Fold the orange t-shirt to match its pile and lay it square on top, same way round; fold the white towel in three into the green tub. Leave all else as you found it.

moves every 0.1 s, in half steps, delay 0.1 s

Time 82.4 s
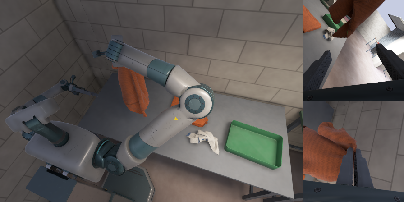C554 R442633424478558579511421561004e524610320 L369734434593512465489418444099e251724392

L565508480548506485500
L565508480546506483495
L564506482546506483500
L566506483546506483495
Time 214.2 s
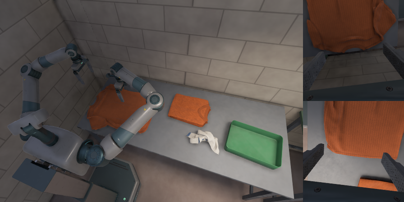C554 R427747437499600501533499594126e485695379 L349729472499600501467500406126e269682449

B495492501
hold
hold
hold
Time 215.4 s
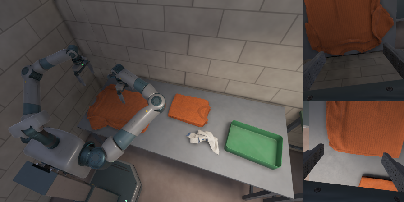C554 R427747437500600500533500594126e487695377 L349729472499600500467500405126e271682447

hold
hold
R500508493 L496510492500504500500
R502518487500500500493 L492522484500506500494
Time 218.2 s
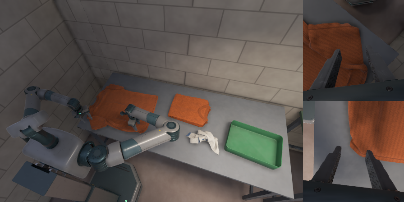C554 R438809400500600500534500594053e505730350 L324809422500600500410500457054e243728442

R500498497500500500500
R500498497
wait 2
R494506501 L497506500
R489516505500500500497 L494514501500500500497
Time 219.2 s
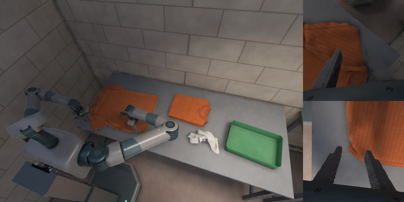C554 R434817402500600500534500594046e503734354 L323817423500600500410500457046e242731440

R472578512 L489578505
R479582509 L490580503
R487578505 L494578501
R494570501 L497572498
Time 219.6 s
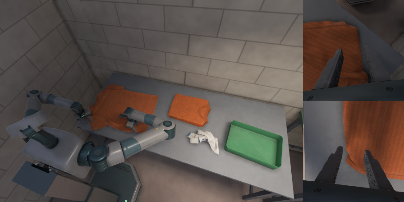C554 R431829404500600500534500594046e499741357 L322829424500600500410500457046e241738439

R498558499 L498558499
R500542497 L500542497
R500526497 L498526499
hold
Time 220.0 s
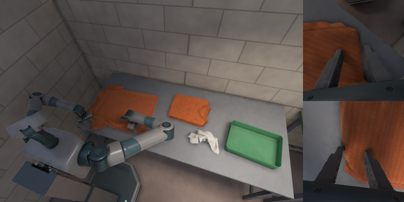C554 R431835404500600500534500594046e498746357 L322835424500600500410500457046e242742438

hold
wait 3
R500500497 L500500497
R500504497 L500502497
R500506497 L500504497
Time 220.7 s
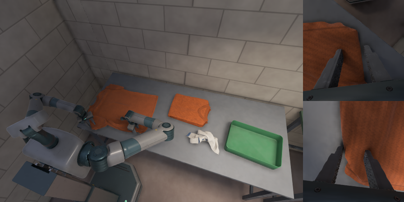C554 R430836404500600500534500594046e498746357 L322836424500600500410500457046e242743438

R500506500 L501506498
R500506500 L501506498
R500506500 L501506498
R500506497 L500506497
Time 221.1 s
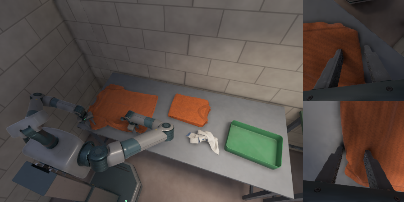C554 R430837404500600500534500594046e497747357 L322837424500600500410500457046e242743438

R500506497 L498506499
R500508497 L498506499
L498508499
hold
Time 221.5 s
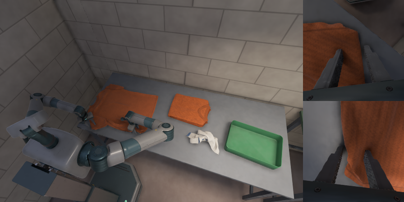C554 R430838404500600500534499594046e497747357 L322838424500600500410500457046e242744437

hold
hold
R500506497497500500494 L498506499499500502495
hold
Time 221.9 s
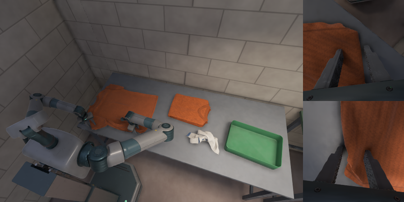C554 R430838404500600501534499594045e497748357 L322838424501600500410501457041e242744437

L497504498
R499504494 L497504498
hold
L497504498499500502497
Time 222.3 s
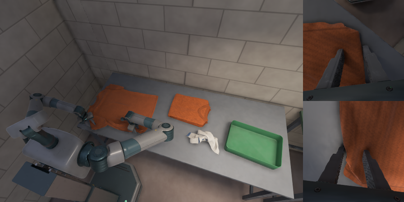C554 R430838404500600501534499594041e497747357 L322838424501600500410501457041e242744437

L497502498499500502496
hold
R501504496499500502494 L498504496499500502497
hold
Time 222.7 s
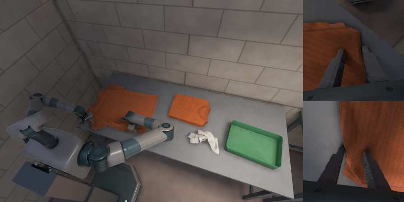C554 R431838404500600501534499594035e497747357 L322838424501600500410501457034e242744437

L498504496
hold
R498506496497500500493 L497504498500500503493
hold
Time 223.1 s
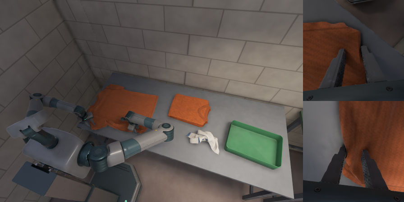C554 R431838404500600501534499594028e497747357 L322838424501600500410501457028e242744437

hold
R499504494 L497504498499500502500
R499504494497500500494 L497504498499500502494
hold
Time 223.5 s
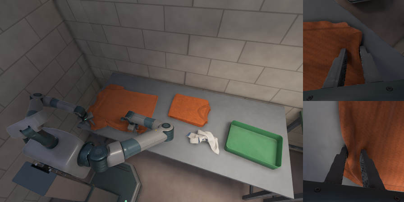C554 R431838404500600500534500594023e497747357 L322838424501600500410501457022e242744437

hold
R499506494
R499506494500500500493 L497504498499500502494
hold
R499504494
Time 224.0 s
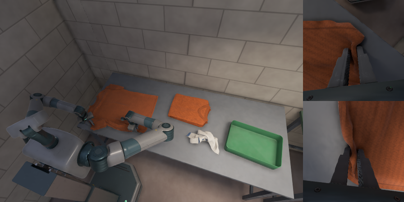C554 R431838404500600501534499594016e497747357 L322838424501600500410501457017e242744437

hold
R499504494497500500494 L497504498499500502494
hold
R499506494
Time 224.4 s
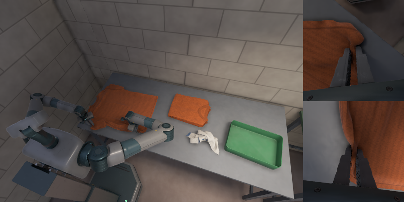C554 R431838404500600501534499594011e497747357 L322838424501600500410501457011e242744437

hold
R499506494499500502496 L498504496499500502496
hold
R499504494
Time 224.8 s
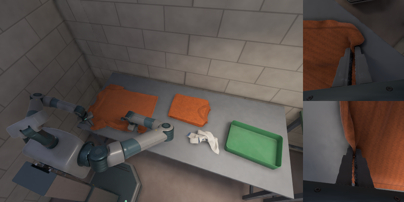C554 R431838404500600501534499594006e497747357 L322838424501600500410500457007e242744437

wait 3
R500506497
hold
R500504497
hold
L497504498
hold
hold
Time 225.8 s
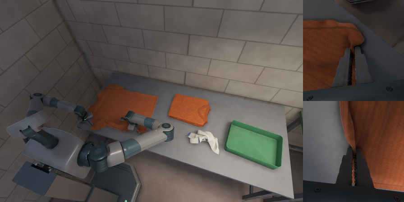C554 R431838404500600500534500594005e497747357 L322838424500600500410500457007e242744438

R498506496498500499495
hold
R499504494
hold
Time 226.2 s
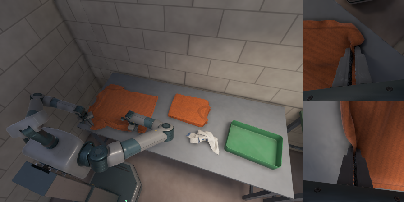C554 R430838404500600500534500594003e497747357 L322838424500600500410500457007e242744437

hold
hold
hold
R500506497
hold
hold
R500504497
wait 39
L500498500500500500500
hold
hold
hold
hold
hold
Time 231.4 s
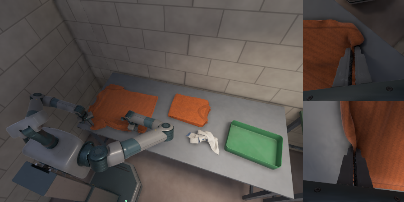C554 R430838404500600500534500594003e497747357 L322838424500600500410500457007e242744437

hold
hold
hold
L500500497500500500507
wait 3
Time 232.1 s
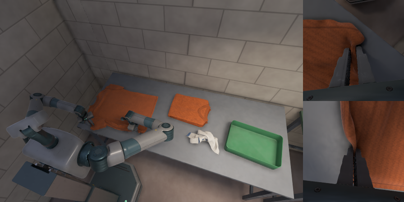C554 R430838404500600500534500594003e497747357 L322838424500600499410500457014e242744437

L501498498500500500493
L501498498500500500493
hold
hold
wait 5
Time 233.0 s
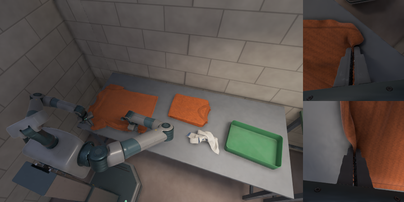C554 R430838404500600500534500594003e497747357 L322838424501600499410500457005e242744438

hold
L498500499
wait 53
L501498498500500500497
hold
hold
